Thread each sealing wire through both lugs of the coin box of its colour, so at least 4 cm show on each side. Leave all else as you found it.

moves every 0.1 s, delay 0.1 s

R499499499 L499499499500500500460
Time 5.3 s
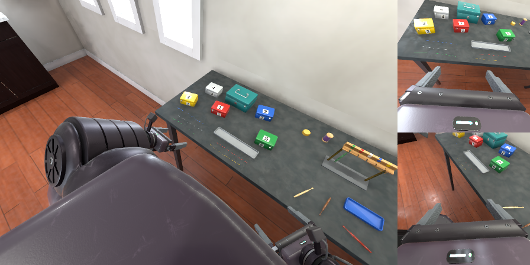C553 R557646278476565572591490539110e584596153 L476649356557564552573492432110e432609246

R502500501 L499501503500500500460
R507501504 L498503508499499500460
R516502509500499501500 L498505515493495499500
R525503514501499502500 L498507520485489498460
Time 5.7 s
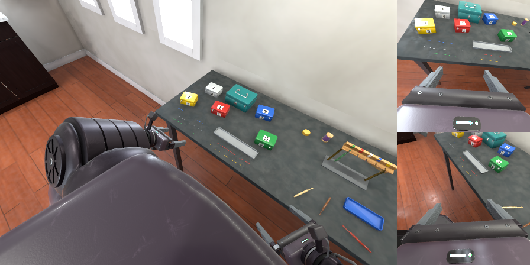C553 R561647280475565572591490540110e586596155 L475650360555565551575488435085e431611251

R533504519501499502500 L498509524479483498460
R538505522501498502500 L498510528476480498460
R541505524501498502500 L497511530476478499460e478498562
R541506524501499502500 L497511529476476500469e470484566
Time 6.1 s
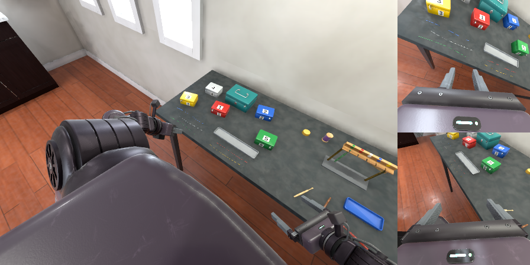C553 R575648288472563572591493542110e588599161 L475654370546578542587470461034e427614267

R541505522501499502500 L496510528477475501500e472475568
R541505522500498502500 L496509528479474502500e481471570
R541505522501498502500 L497510528480473503500e489467570
R542505522501499502500 L498510528481472504500e498463570
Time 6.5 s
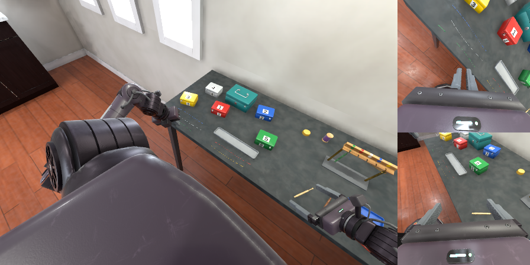C553 R594651298468561572590495544110e593601175 L474659383531591528594466507010e416605296

R541505521501499502500 L498509527483473505500e508462566
R538505520501499502500 L498508526485474506500e516463559
R534505518500499502500 L497508523487475506500e523468551
R529504515500499501500 L496507519490478506500e527479540
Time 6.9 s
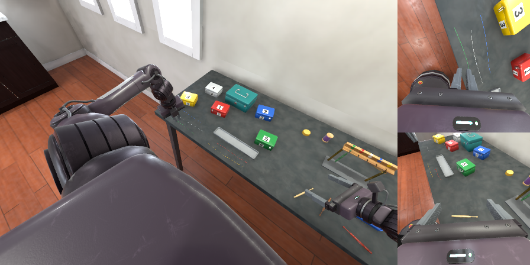C553 R610654307464559572589498546110e598598191 L473664395514598513584481550010e418589323

R525503513501499501500e508481537 L495507516492481506500e531493529
R522502511e508478537 L497508513493482506500e534503522
R521501510500500501500e504476540 L499511509493484505500e536506519
R517502508e500479539 L500511505495489504500e529505513
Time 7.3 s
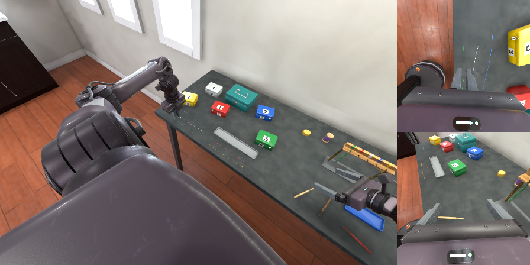C553 R622656314461558572588500547110e602588211 L471669403502600501564497577010e434584339

R513501505500500500500e498483533 L501509501498495502500
R507499501e497489523 L500506498500499501500
R502497499e498495512
R499498498
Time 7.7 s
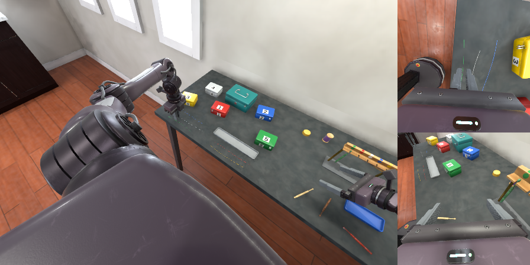C553 R627656316461558572588500547110e601584218 L471673403500600499561500579010e438585339

R499499497
L501499498
hold
hold
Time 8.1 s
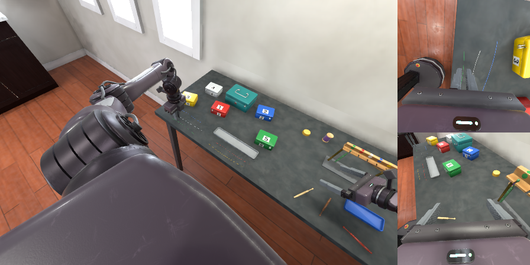C553 R627656316461558572588500547110e601584219 L471672403500600500561500579010e438585340

R497498496 L500498497
R496498495
R497498496 L500497497
L500498497
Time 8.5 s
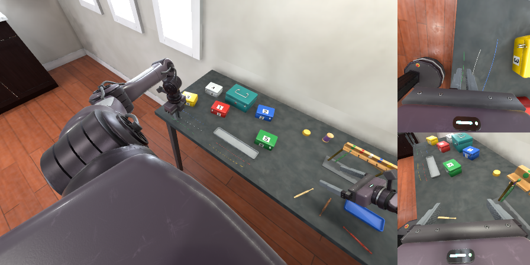C553 R626656316461558572588500547110e602584217 L471672403500600500561500579010e437585340

hold
hold
L500502498500499500500
L500506497501498500500
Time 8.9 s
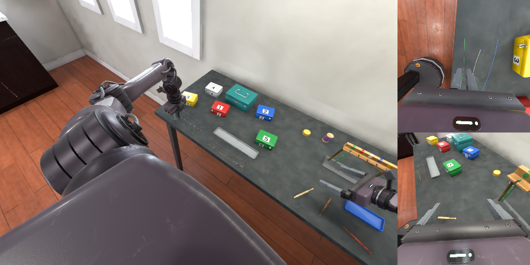C553 R626656316461558572588500547110e602584217 L471672403500600500561500579010e437585339

L500511497501497500500
L500514497500497500500
L500513498500497500500
L500509498
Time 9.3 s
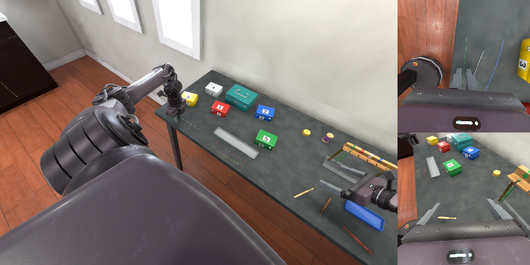C553 R626656316461558572588500547110e602584217 L472679402500600500557500582010e439588339

L500504498
hold
hold
L500500498500500500497
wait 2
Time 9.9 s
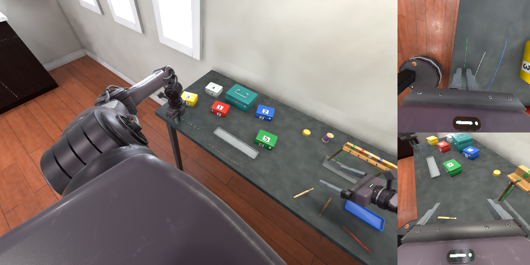C553 R626656316461558572588500547110e602584218 L472680403500600500557500582010e440588339

hold
L499500498500500500497
hold
hold
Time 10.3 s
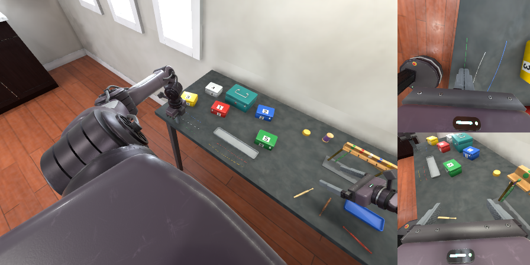C553 R626656316461558572588500547110e602584218 L472680403500600500557500582000e440588339

hold
L500494499
L501488498501500500500
L504482496502500499500
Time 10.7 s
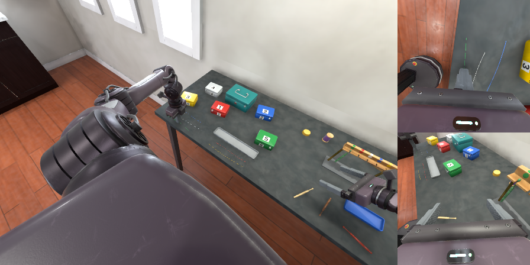C553 R626656316461558572588500547110e602584217 L472678403500600500557500583000e440588339

L508480492503500498500
L511481490504500497500
L513484489504500497500e488493497
L517490487504500498500e491492499
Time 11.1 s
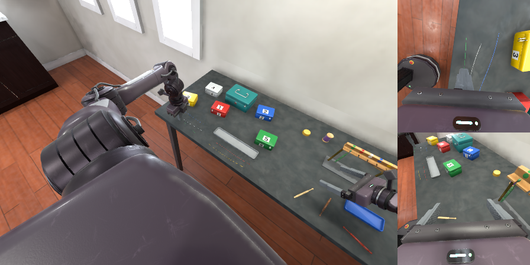C553 R626656316461558572588500547110e602584218 L477670399503600506556493582000e432584337

L520495486504500498500
L521497485504499497500
L521497486504499497500
L520498486503500497500
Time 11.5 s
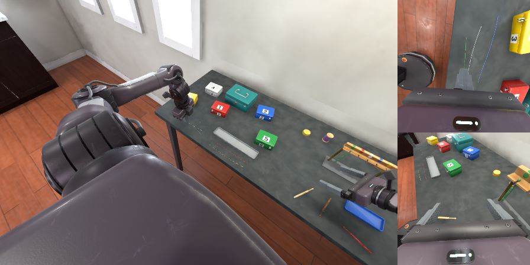C553 R626656316461558572588500547110e602584217 L486669394507599512555486582000e428583336

L519498486503500497500
L518499486504500498500
L518499486504500498500
L518499487503500497500
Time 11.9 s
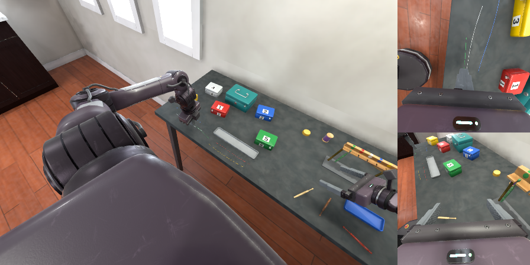C553 R626656316461558572588500547110e602584218 L493669389510598516555481581000e427584335

L518499487503500497500
L518499487504500498500
L518498488504500498500
L518498488503500498500
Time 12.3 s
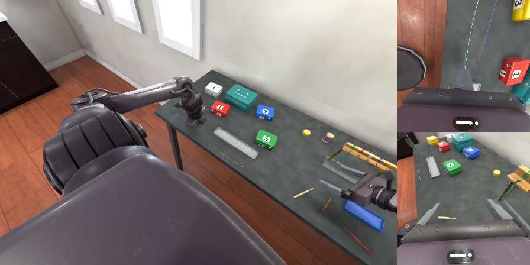C553 R626656316461558572588500547110e602584218 L501669384513597522554475580000e427586333

L518499487503500498500
L517499487504500498500
L516499488504500498500
L516499488503500498500
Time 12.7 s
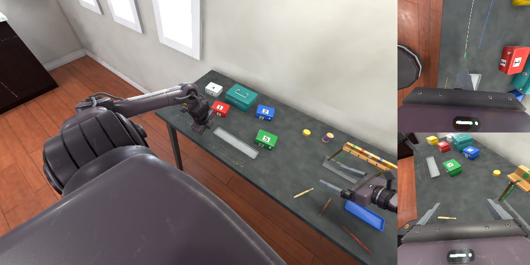C553 R626656316461558572588500547110e602584218 L509668379516595526553469579000e428589332

L517499488503499497500
L517499488503499497500
L517499488504500498500
L517499488504500498500
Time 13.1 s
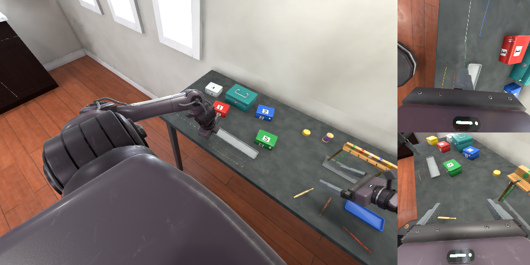C553 R626656316461558572588500547110e602584218 L518668374519593532551463577000e431593330

L517499488503500498500
L516498489503500498500
L517498488503500498500
L516499488503500498500
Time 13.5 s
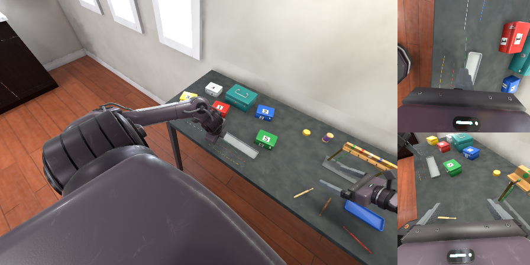C553 R626656316461558572588500547110e602584218 L524668370522591535550458576000e432596330

L516499488503500498500
L516499489504500498500
L517499489504500497500
L517499488503500497500
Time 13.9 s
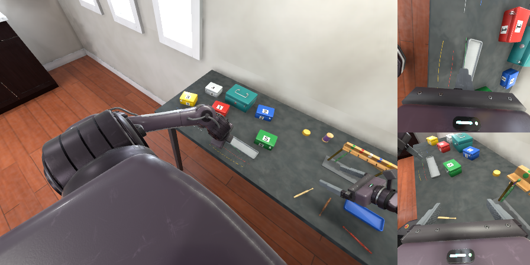C553 R626656316461558572588500547110e602584218 L533668365525588540548452573000e436600328

L516499488503500498500
L517499488503500498500
L517498489504500498500
L517499489504500498500
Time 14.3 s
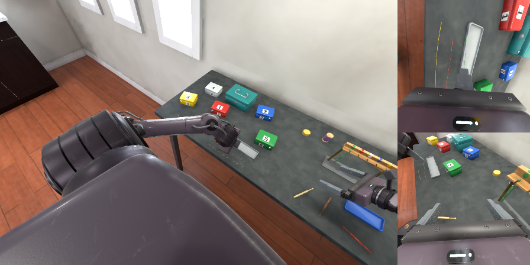C553 R626656316461558572588500547110e602584218 L539668361527586544547448572000e438602328

L517499488503500497500
L517499487503500497500
L517499488504500498500
L518499488504500498500
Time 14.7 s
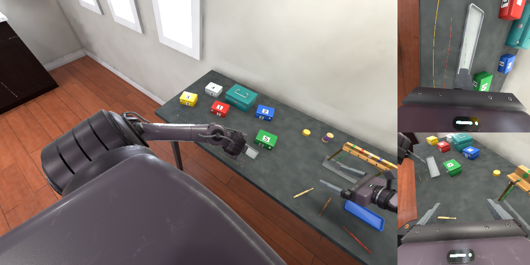C553 R626656316461558572588500547110e602584218 L548668355530582549545443568000e444603329

L519499487504499497500
L520499486504499497500
L520499487504500497500
L521499486504501497500
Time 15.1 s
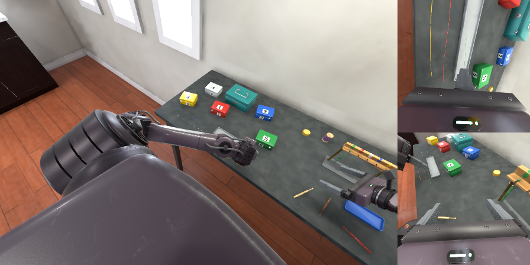C553 R626656316461558572588500547110e601584218 L557668350533578554542437565000e451603332

L519499486503500498500
L512499491502500499500
L504499497501500499500
hold
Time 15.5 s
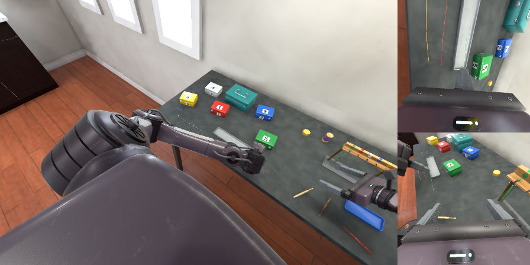C553 R626656316461558572588500547110e601584218 L562668347535575556541434563000e457603333

hold
hold
hold
L499499499
L498499500
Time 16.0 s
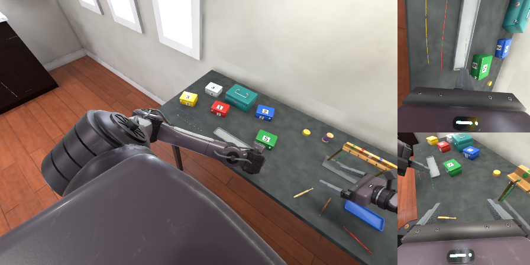C553 R626656316461558572588500547110e601584218 L562668347535575556540434563000e457603334

hold
hold
L499500499
hold
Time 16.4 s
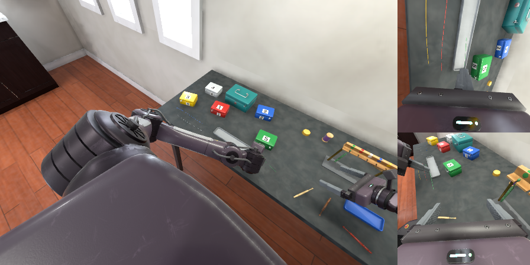C553 R626656316461558572588500547110e601584218 L562668347535575556540434563000e457603334

L505499496501500500500
L515498491502500499500
L521499486503500498500
L523499484504500497500
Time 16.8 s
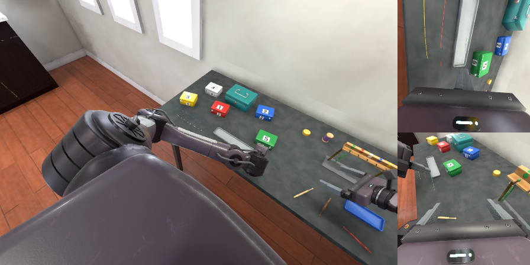C553 R626656316461558572588500547110e602584218 L566668345536574558540432562000e461603334

L523499484505500497500
L522499485505499497500
L521499486504500497500
L520499486504500497500
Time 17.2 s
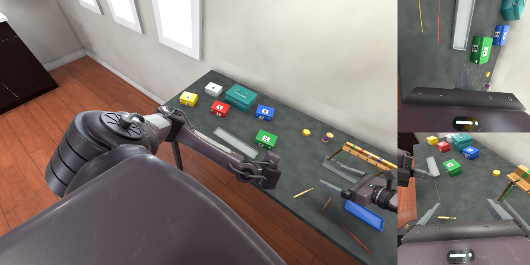C553 R626656316461558572588500547110e601584218 L576668338538568563536427557000e474602335

L520499486504500497500
L520499487504500497500
L519499487503500498500
L518498488503500498500
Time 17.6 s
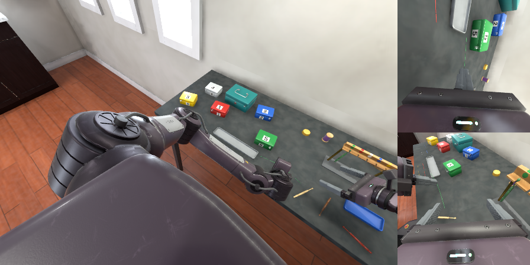C553 R626656316461558572588500547110e601584218 L585668333541562567533422553000e486601332

L516499488503500498500
L515499489503500498500
L514499490502500498500
L512499492
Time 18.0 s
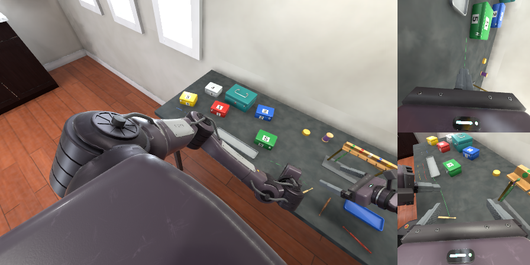C553 R626656316461558572588500547110e601584218 L594668327543558569531418549000e497601327

L508499494
hold
hold
hold
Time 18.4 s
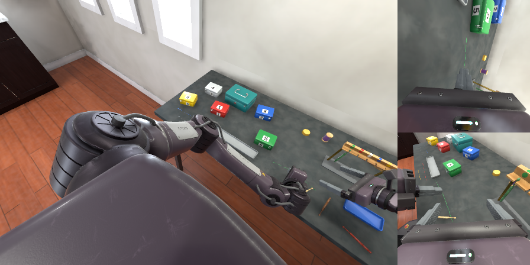C553 R626656316461557572588500547110e601584218 L596668326543558570530418549000e499602325

hold
hold
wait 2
L501500506501500500500
L503501513
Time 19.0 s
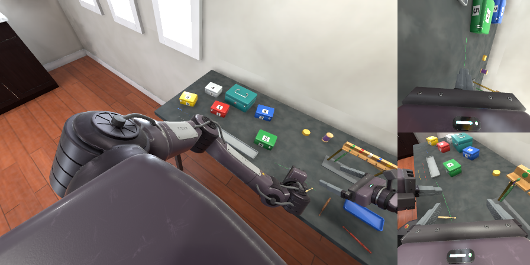C553 R626656316461557572588500547110e601584218 L596668326543558569530418549000e499602325

L507502521501501500500
L510504528501502501500
L510505529
L507505525500501501500
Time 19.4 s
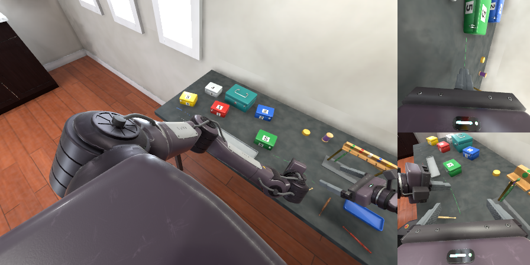C553 R626656316461558572588500547110e601584218 L600670337543557570532418547000e499602325

L502505518
L498505513
L495503508
L494500504
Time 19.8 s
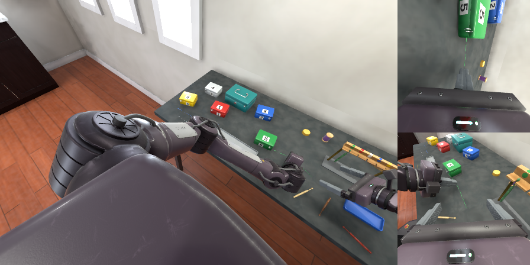C553 R626656316461558572588500547110e601584218 L601672344543557570533418547000e498602325

hold
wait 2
L499499500
L498499501
hold
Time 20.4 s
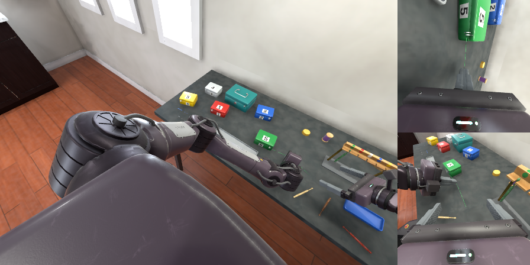C553 R626656316461558572588500547110e601584218 L600673345543557570533418547000e497602326

L497498501
L496498501
L496499501
L496499501
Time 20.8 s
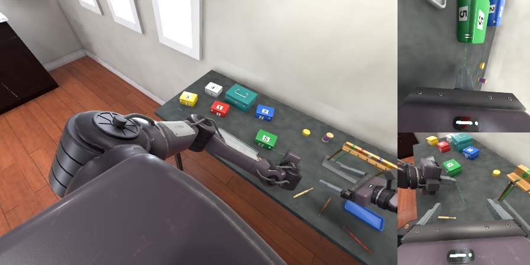C553 R626656316461558572588500547110e601584218 L599672345543557570533418547000e496602326

L496499502
L496499502
L496499501
L497499501
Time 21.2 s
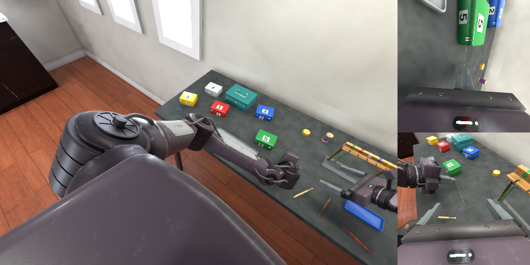C553 R626656316461558572588500547110e601584218 L598672346543557569533418547000e495602327

hold
hold
hold
L496499501501500500500
L492499503
